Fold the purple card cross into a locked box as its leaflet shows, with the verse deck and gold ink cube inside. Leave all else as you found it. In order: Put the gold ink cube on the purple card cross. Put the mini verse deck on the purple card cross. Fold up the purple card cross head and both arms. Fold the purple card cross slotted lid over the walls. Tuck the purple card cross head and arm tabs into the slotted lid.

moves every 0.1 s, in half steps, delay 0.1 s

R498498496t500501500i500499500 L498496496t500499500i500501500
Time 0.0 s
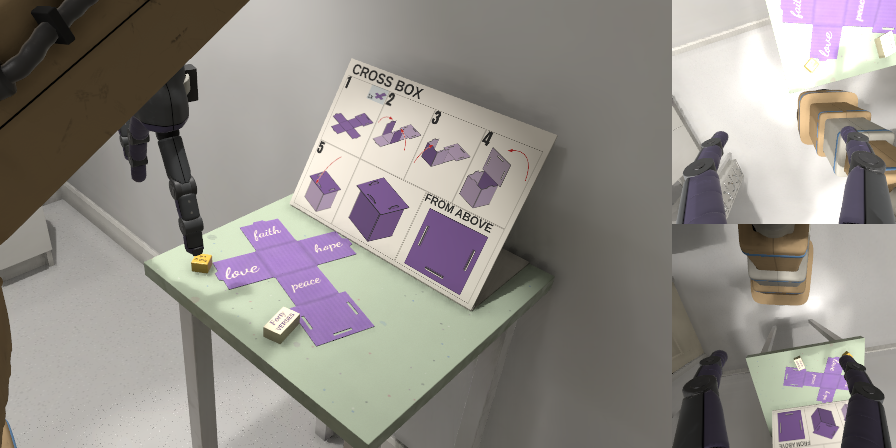C533 R468582386500600500444500583126t500426646i500574647e495504341 L430602464500600500556500417126t500575646i500426647e380520472

R504498493500494500500t500512500i500488500 L501498490496496502500t500488500i500512500
R511498491500484500500e502484491 L505500480490490502500i500512500e511492497
R525500488500468500500t500510499i500489499e503468481 L512504460480482504500t500489500i500511500e520486496
R537500483500450500500t500507499i500490499 L520504443468472506500t500493500i500511500e525484496
R547502478500438500500t500506500i500489500 L528504428459464509500t500494500i500504500e532494497
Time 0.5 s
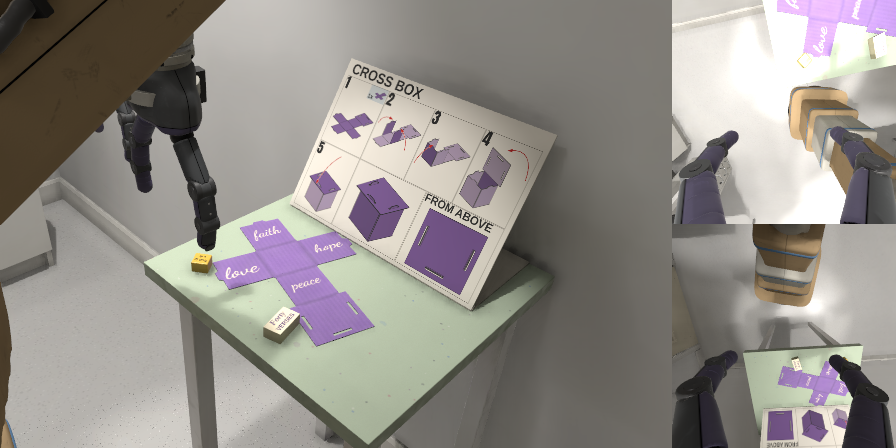C533 R472582384500600500431500573105t500438646i500560647e496501338 L431603459498599490563493423105t500561646i500439647e382519471

R551502477500432500500t500506500i500488500 L538500421454460509500t500495500i500504500e531506499
R551502477500428500500t500506500i500488500 L545496419451458509500t500498500i500500499
R551502477500426500500t500507500i500488500 L550492421449456508500t500495501i500517500
R551502477500428500500t500508500i500488500 L555484425449454508500t500499500i500503500
R551502477501428499500t500508500i500495500 L561478431449454508500t500496500i500508501
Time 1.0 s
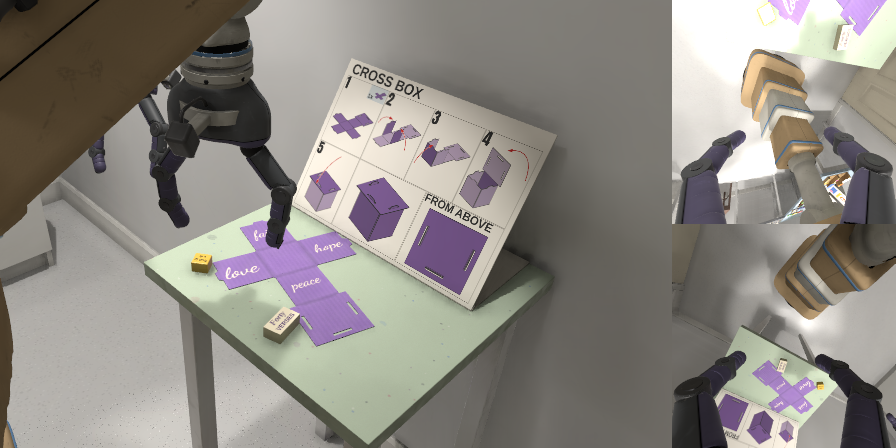C533 R485583379500600500402500519077t500449646i500543647e502497331 L443603439502587451587475458086t500554647i500451647e389521471

R551502477501428499500t500508500i500495500 L567474436449456508500t500500499i500494500
R553502475500428500500t500508500i500496500 L571470443449456508500
R553504475500428500500t500508500 L576468453449454508500
R553504478500428500500t500505500 L582464461448454509500
R553502478500428497500t500505500e506488481 L585462470448454509500
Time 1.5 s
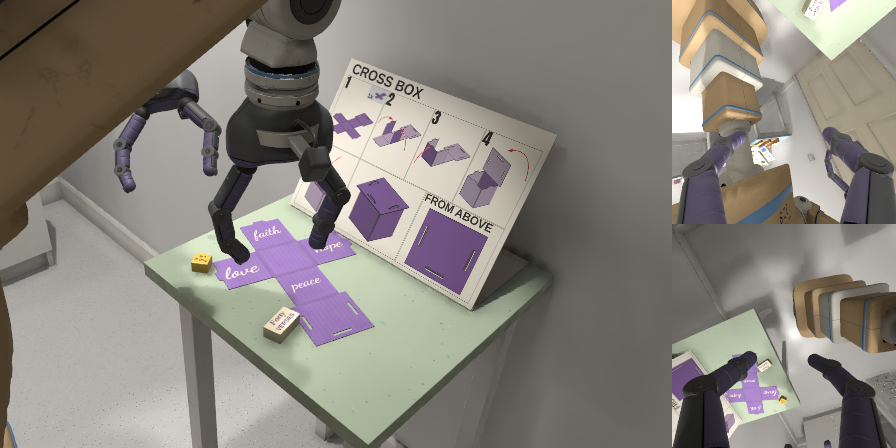C533 R500585374499600500413499451057t500462646i500535647e509495322 L464594423523556421596476511089t500553646i500447647e392535471

R551502477500426497500t500507499i500488498e505486483 L588462478449454508500
R549502477500430500500t500501500i500499500e505490483 L584464488452456508500
R549502477500434500500t500499500i500502500 L580464495455458508500
R542502481501444499500t500498501 L566470499462464506500
R528498488501460499500 L548478501473474503500
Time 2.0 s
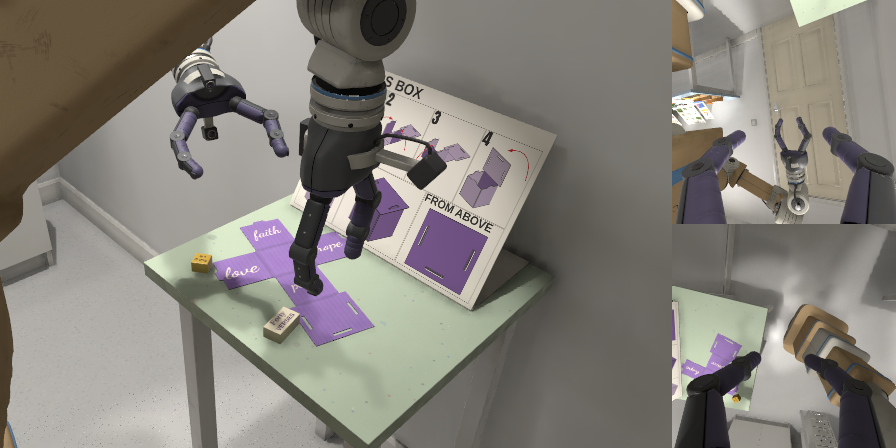C533 R513586369500600500456500410053t500465646i500533646e510492317 L485585421549526417587496550090t500553646i500447647e393549469

R514498491500478500500 L526488502485484502500
hold
R498498496500498500500
R498498496
hold
hold
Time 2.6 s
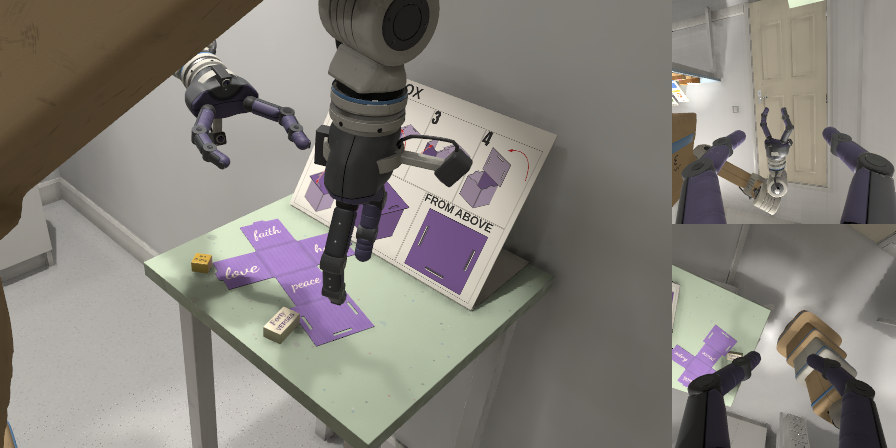C533 R515586368500600500465500406053t500465646i500534646e511492316 L489584421555521419583500556090t500553646i500447647e393552468

L498496496
R497496494 L498494493
hold
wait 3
R498504496 L498502496
R498512496e507524501 L498510496e506520497
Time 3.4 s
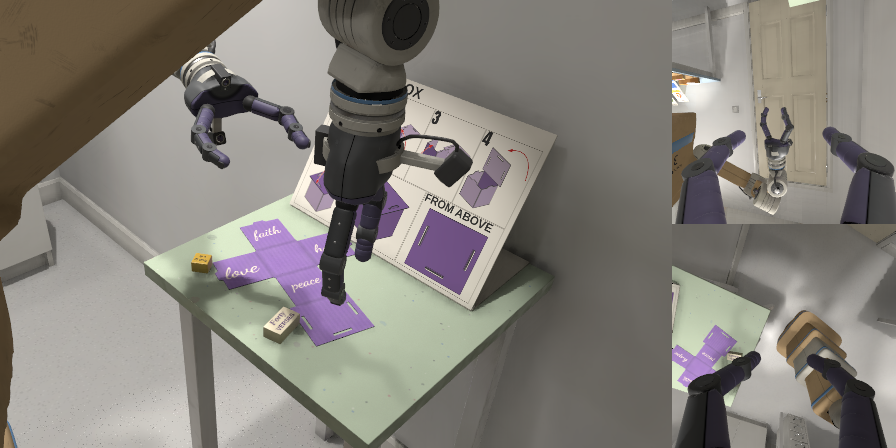C533 R515586368500600500465500406053t500465646i500534646e511492316 L489583421555521419583500556090t500553646i500447647e392552468

R500524494e510542501 L498522496e506536497
R501534496e510554501 L500534497e506546497
R500544497e510558504 L501542496e507548498
R497554497e512564505 L500552497e508554497
R498552496e509562505 L498552496e507554495
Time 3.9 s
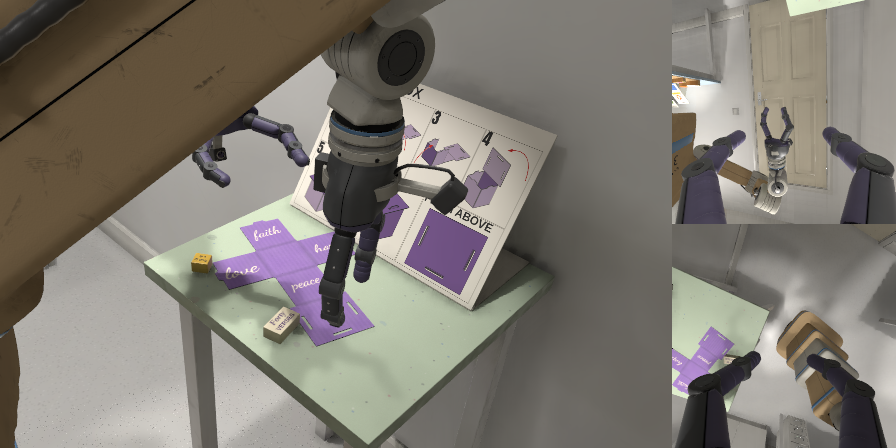C533 R515594368500600500465500406053t500465646i500534646e513502316 L489591421555521419583500556090t500553646i500447647e393561468

R498544496e507556504 L498544496e506550497
R498540496e506552503 L498540496e506544500
R498542496e507554504 L498542496e506546500
R500540497e504552504 L499538499e506546500
R500540497e504552504 L500538497e506546500
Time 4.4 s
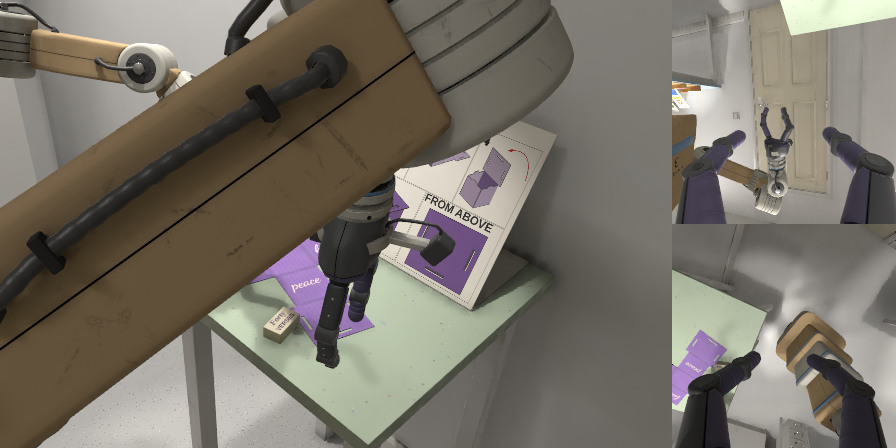C533 R515607368500600500465500406053t500465646i500534646e515516316 L489604421555521419583500556090t500553646i500447647e393574468

R500542497e504554504 L498542496e506548500
R498542496e504554504 L498542496e506548500
R497544497e504554504 L499542499e506548500
R497544497e506556505 L499544499e506548500
R500542497e507554504 L498542496e506548500
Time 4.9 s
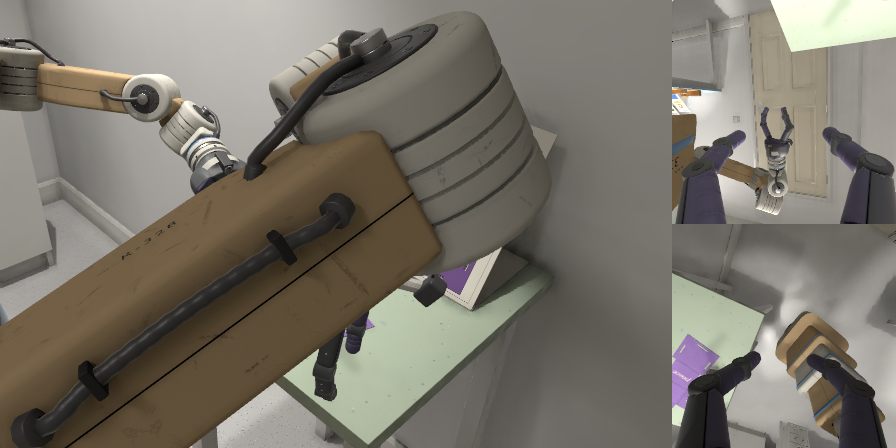C533 R515618368500600500465500406053t500465646i500534646e517529316 L489615421555521419583500556090t500553646i500447647e393586468

R500540497e506552503 L498538496e506546500
R498540496e506552503 L500538497e506546500
R498540496e507554504 L500540497e506546500
R500540497e507554504 L498540496e506546500
R500538497e507554504 L498538496e506546500
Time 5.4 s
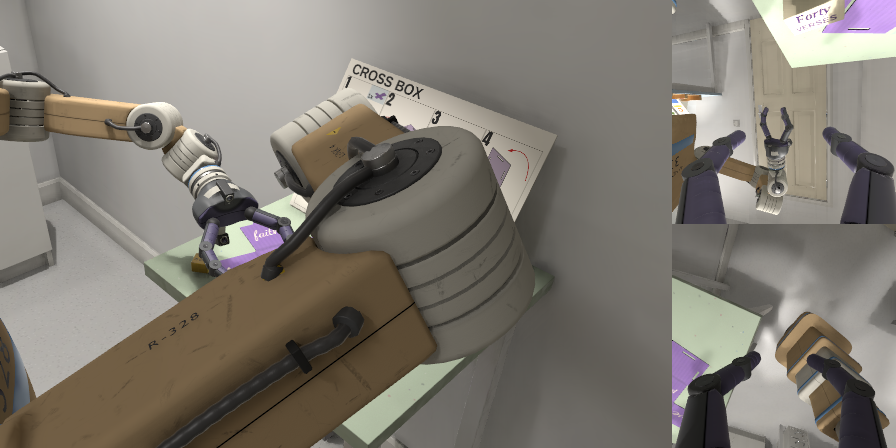C533 R515629368500600500465500406053t500465646i500534646e519543316 L489627421555521419583500556090t500553646i500447647e393599468

R498532496e506550503 L500530497e504544501
R497520497e503540503 L500518497e504536501
R498510496e504528504 Le504522501
hold
hold
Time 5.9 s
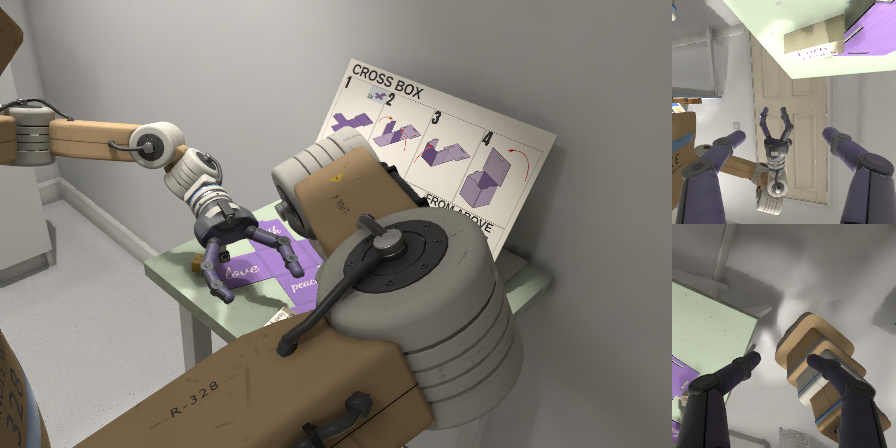C533 R515637368500600500465500406053t500465646i500534646e521554316 L489634421555521419583500556090t500553646i500447647e393608468

hold
R499500499
hold
B501504502
B502512505
B503524510
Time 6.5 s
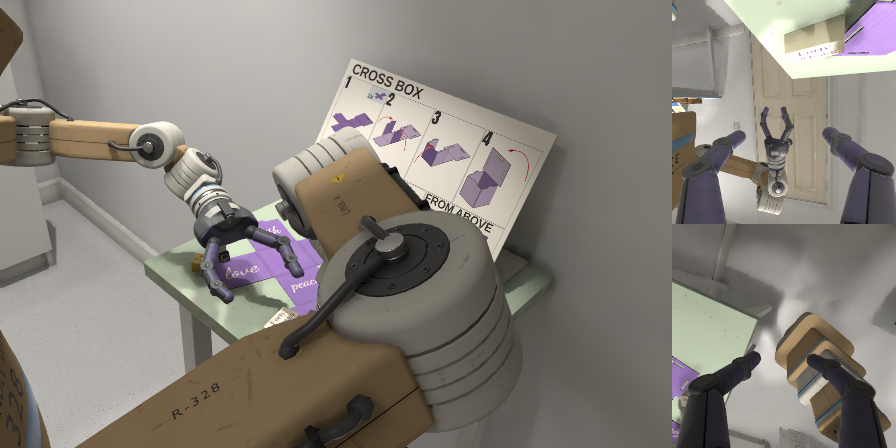C533 R515637369500600500465500406053t500465646i500534646e520554319 L488634422555521419583500556090t500553646i500447647e391608470

B504535515
B505546519
B506553522
B507561526
B508565528
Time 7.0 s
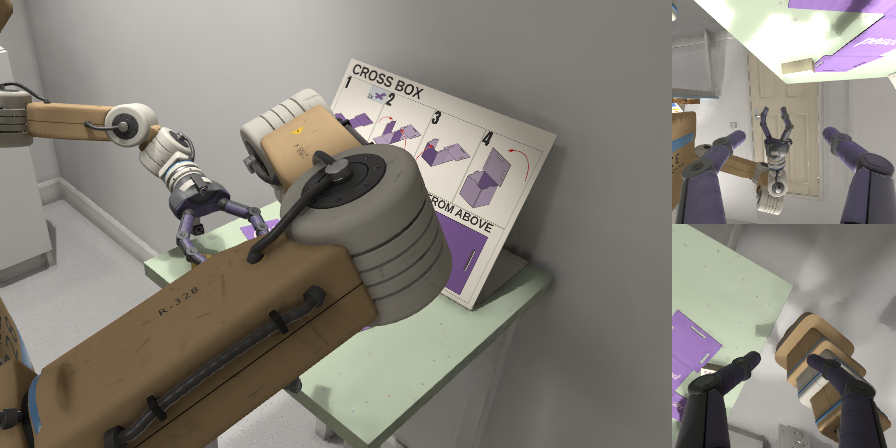C533 R502637395500600500471500404053t500465646i500534646e509554347 L472634446560521423579500561090t500553646i500447647e370608489

B508568529
B507569529
L498498496 B507569529
B507564527
B507557524
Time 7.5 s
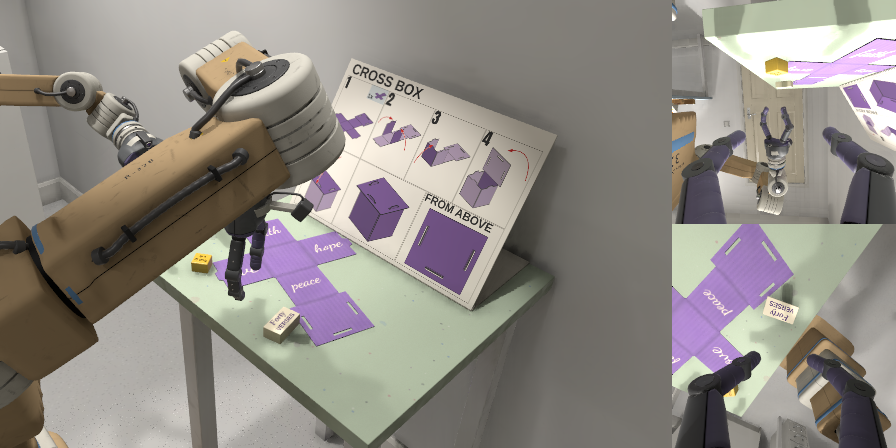C533 R480637431500600500480500402053t500465646i500534646e495554380 L446634479567521429573500568090t500553646i500447647e344608510

B506549521
B505541517
B504530513
B502518508
hold
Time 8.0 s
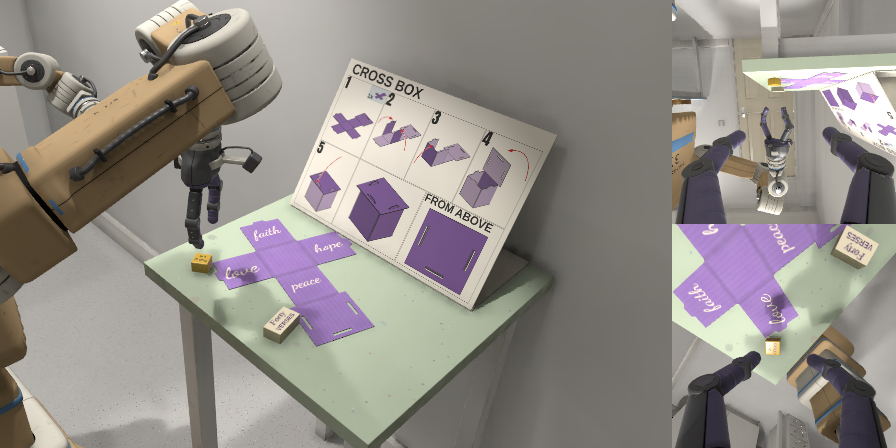C533 R462637456500600500487500401053t500465646i500534646e481554406 L425634502572521433568500573090t500553646i500447647e321608526

hold
hold
hold
hold
hold
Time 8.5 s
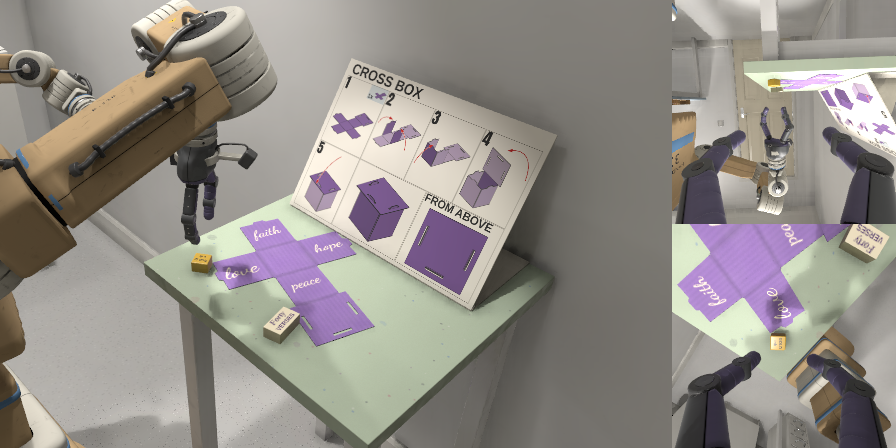C533 R461637458500600500488500401053t500465646i500534646e479554409 L424634503572521434568500574090t500553646i500447647e319608527

hold
R499508499
R497518500e495504509
R494536503e492510514
R493548505e494520519
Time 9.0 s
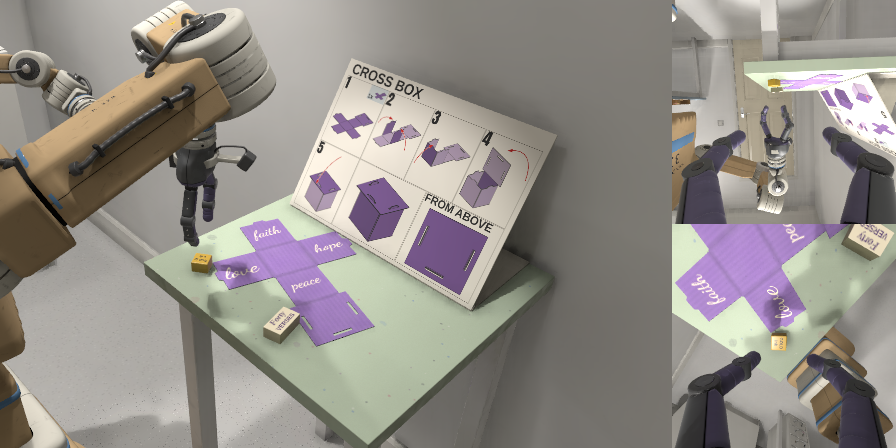C533 R461639458500600500488500401053t500465646i500534646e479554409 L424634503572521434568500574090t500553646i500447647e319608527

R495556506
R496556504
R496550502
R499540499
R500526497
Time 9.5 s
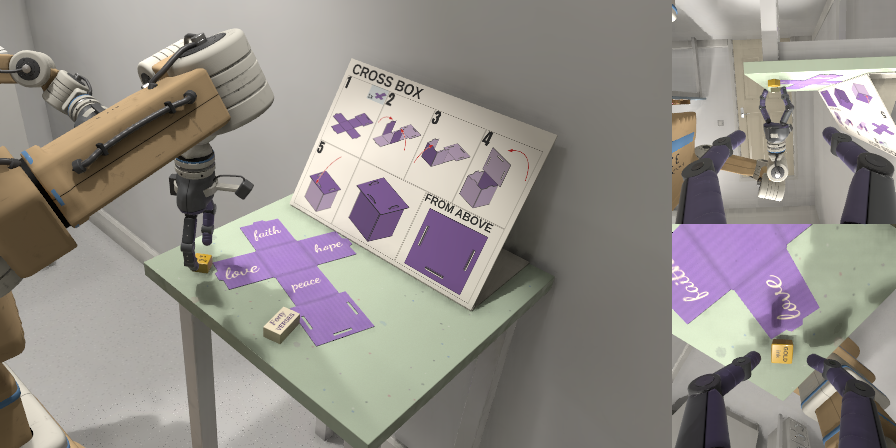C533 R460653460500600500488500401054t500465646i500535646e478561414 L424634503572521434568500574090t500553646i500447647e319608527

R500516497
hold
hold
R500498497
hold
hold
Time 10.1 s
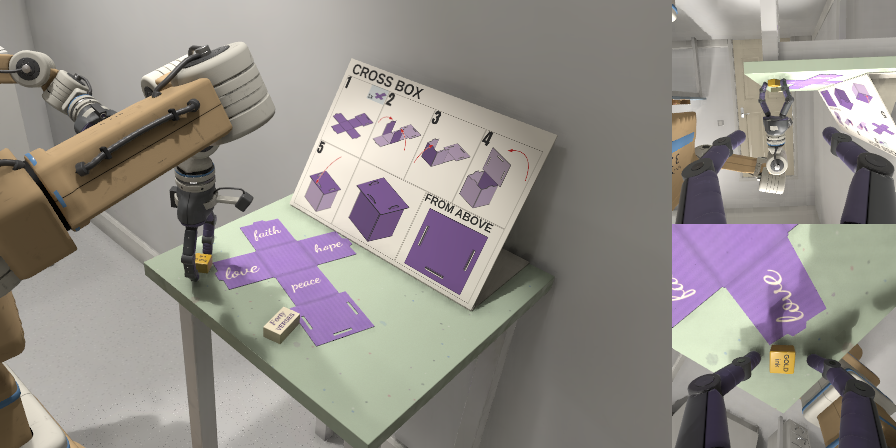C533 R460657460500600500488500401054t500465646i500535646e479564414 L424634503572521434568500574090t500553646i500447647e319608527

hold
hold
R499496499
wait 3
Rt500506499i500495500
hold
Rt500505500
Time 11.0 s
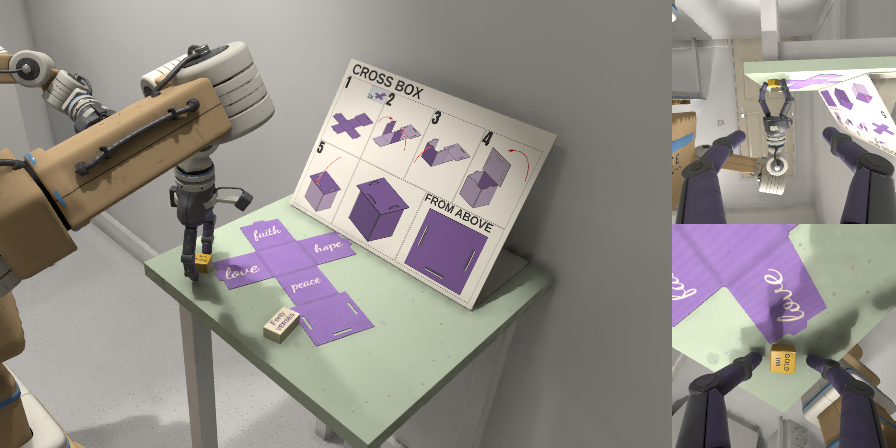C533 R459657460500600500488500401049t500468646i500533646e478564415 L424634503572521434568500574090t500553646i500447647e319608527

Rt500504500i500495500
Rt500504500i500495500
Rt500505500
Rt500505500i500495500
Rt500504500i500496500
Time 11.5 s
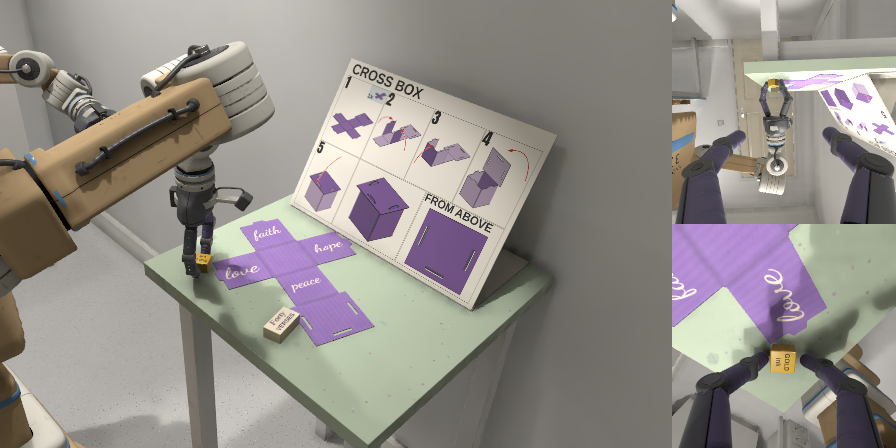C533 R459657460500600500488500401035t500475646i500526646e478564414 L424634503572521434568500574090t500553646i500447647e319608527

Rt500505500i500496500
Rt500504500i500496500
Rt500504500i500496500
Rt500501500i500499500
Rt500506498i500490497
Rt500512495i500481493
Rt500516493i500476490
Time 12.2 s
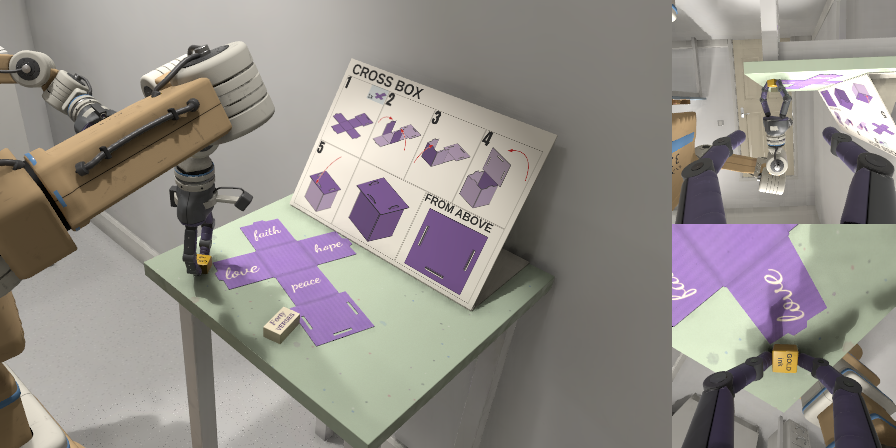C533 R459657460500600500488500401024t500481646i500521646e478564414 L424634503572521434568500574090t500553646i500447647e319608527

Ri500478491
Rt500516494i500477491
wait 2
R500488497
R500474497
R501454499500502500500
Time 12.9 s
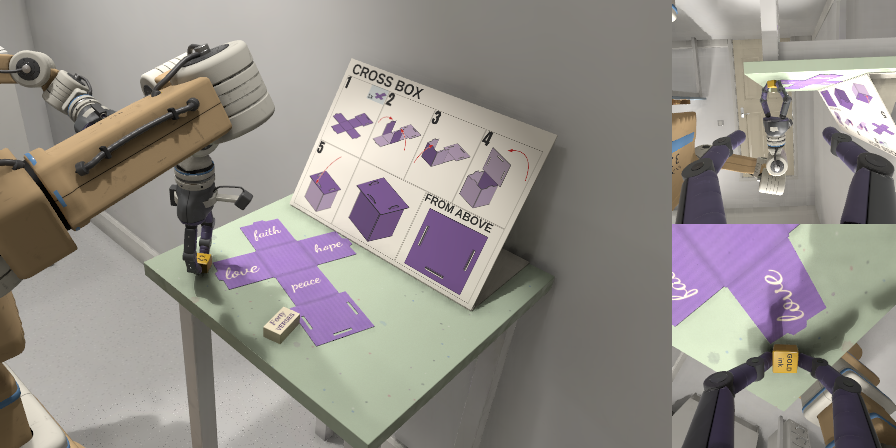C533 R460656460500600500488500401022t500482645i500520646e478564414 L424634503572521434568500574090t500553646i500447647e319608527

R504444498500506500500
R519448503500516500500e490466493
R536462511500530500500e487472499
R558482523500546500500e489494509
R573498529500560500500
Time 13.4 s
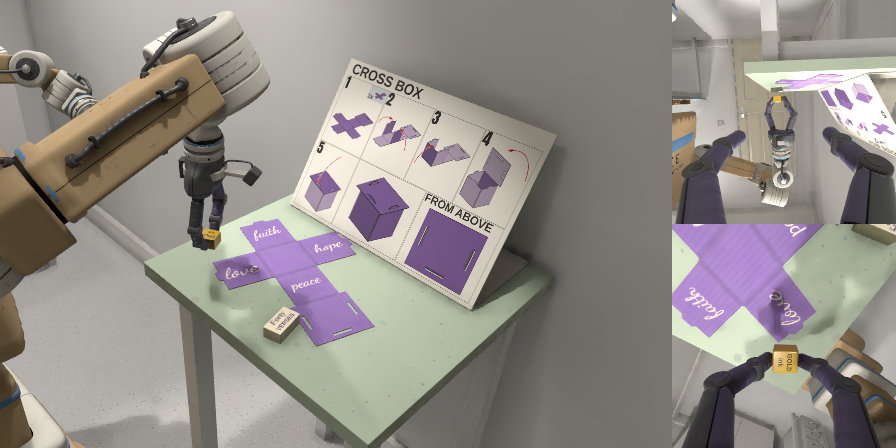C533 R465645463500600500472500404022t500482645i500520646e477556412 L424634503572521434568500574090t500553646i500447647e319608527

R581508531501568499500
R582508532501570499500
R578508531501566499500
R572508528501560499500
R555506520500546497500
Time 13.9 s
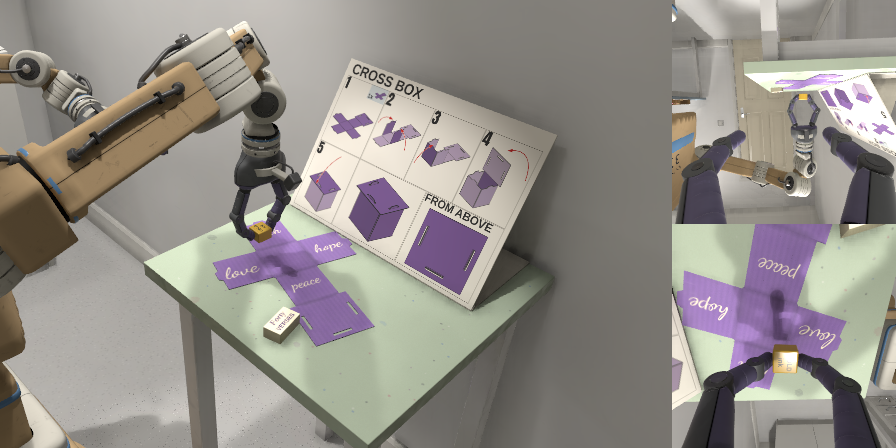C533 R487647472499600500421499439022t500482645i500520646e472565420 L424634503572521434568500574090t500553646i500447647e319608527

R536504514500532497500
R516500506503516497500
hold
hold
hold
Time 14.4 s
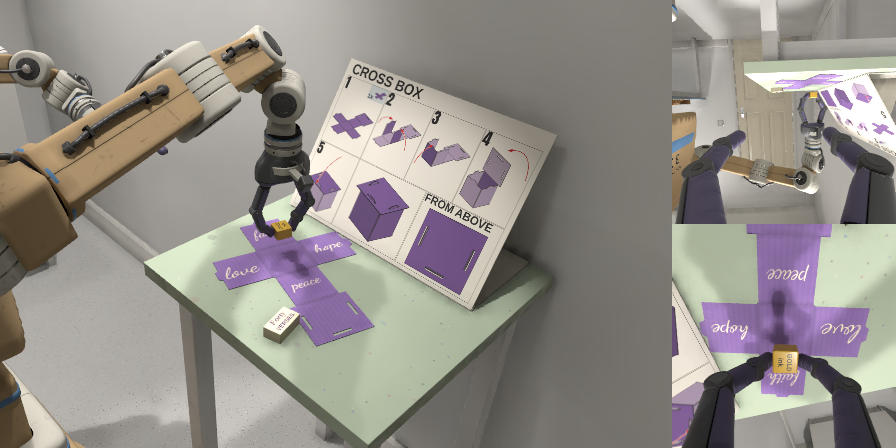C533 R492648475500600500413500451022t500482645i500520646e467569425 L424634503572521434568500574090t500553646i500447647e319608527

hold
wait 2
R497498492
hold
R497498492
hold
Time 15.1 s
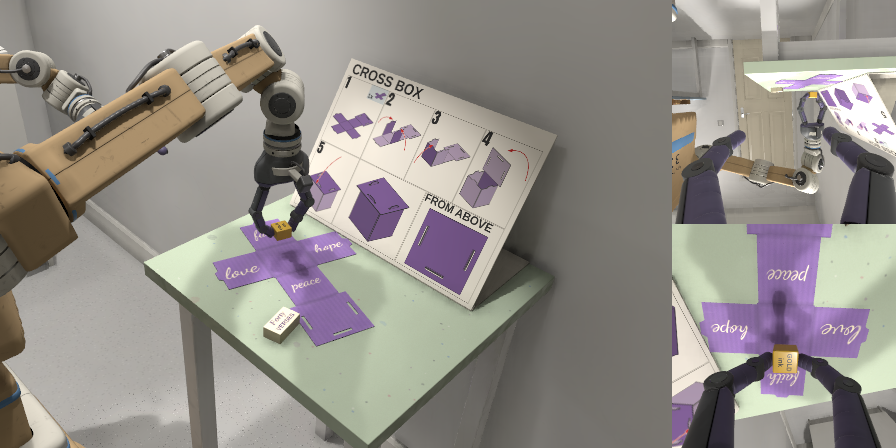C533 R492648475501600500413501451022t500482645i500520646e468569424 L424634503572521434568500574090t500553646i500447647e319608527

hold
hold
R498506493
R497514492
R497522492499500501500
R498526493
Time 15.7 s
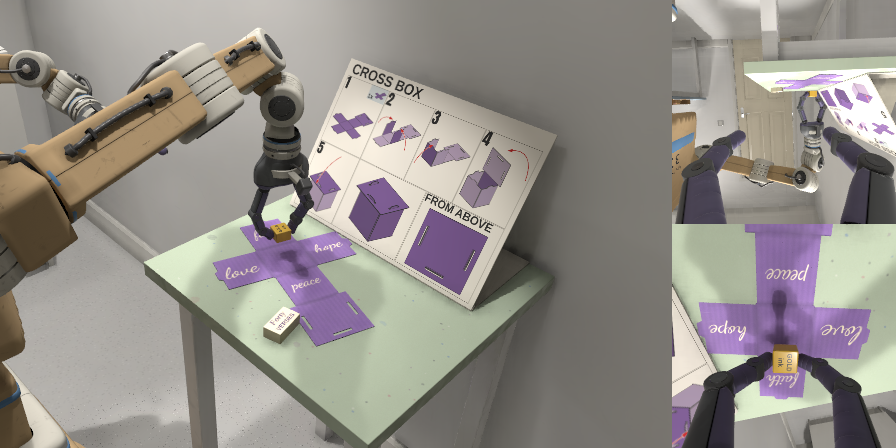C533 R491649474501600500413501451022t500482645i500520646e468569424 L424634503572521434568500574090t500553646i500447647e319608527

R497528494
R497524494
R498518493
R498510493
hold
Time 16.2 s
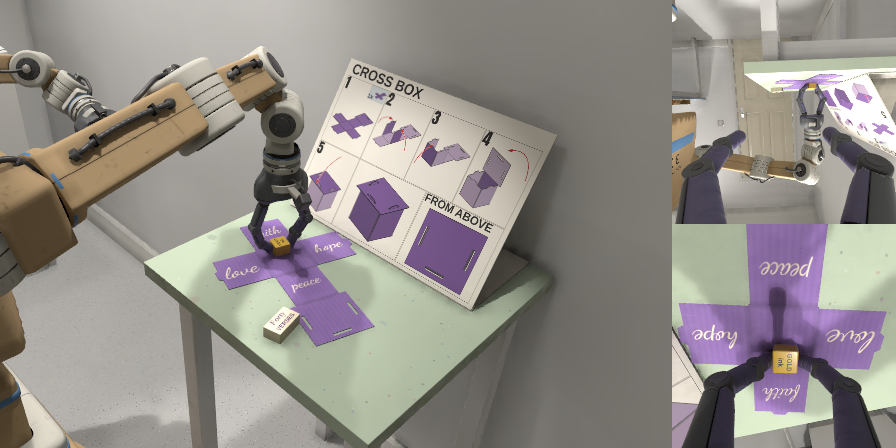C533 R491656474500600499413500451022t500482645i500520646e468574425 L424634503572521434568500574090t500553646i500447647e319608527

hold
hold
Rt500508497i500488496
Rt500499500i500499500
Rt500498500i500502500
Rt500496500i500504500
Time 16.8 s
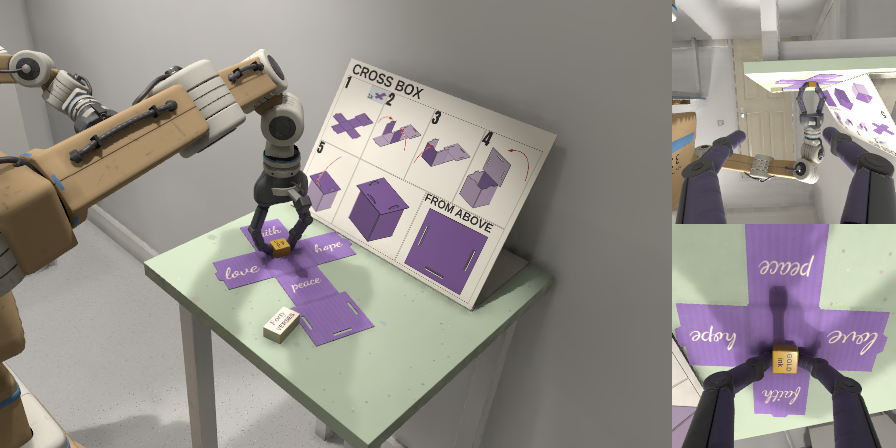C533 R491657474500600500413500451025t500480646i500521646e468574425 L424634503572521434568500574090t500553646i500447647e319608527

Rt500489500i500510500
Rt500476500i500523500
Rt500476500i500523500
Rt500484500i500516500
hold
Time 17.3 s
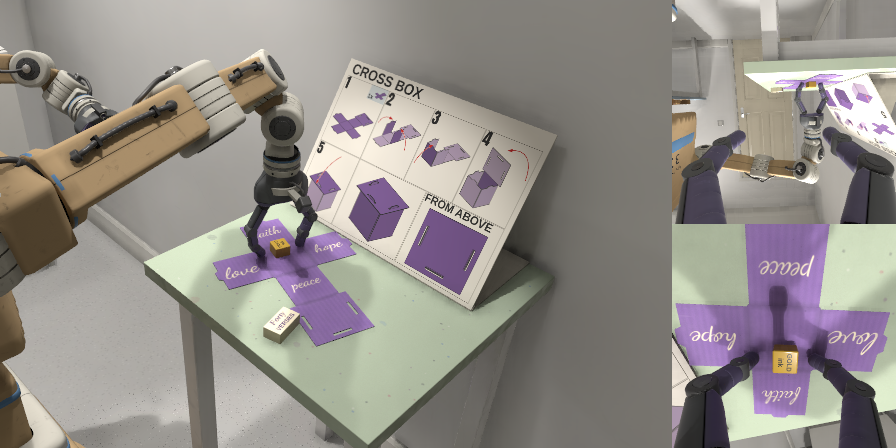C533 R491657474500600499413500451071t500456646i500543647e468574425 L424634503572521434568500574090t500553646i500447647e319608527

hold
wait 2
R497492494
R497482494
R500464492
R499446486501498501500
